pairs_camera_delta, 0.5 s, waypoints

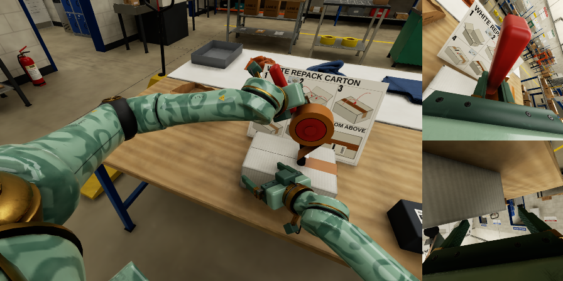R 150 93 590, -34 -28 90, -92 28 -26, 108. L 209 -105 550, 59 -16 79, 77 -21 -61, 22. Base. Head 38 41. Camera 574, 0 -75 -66

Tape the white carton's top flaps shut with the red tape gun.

R: position x=+1 y=+4 z=+4 rotation rx=-1.1 ry=-0.4 rz=+0.6 grip=-1 | L: position x=-81 y=-10 z=+38 rotation rx=-2.9 ry=+4.0 rz=-4.7 grip=-22 | base forward=+0 left=+0 turn_left=+0.0
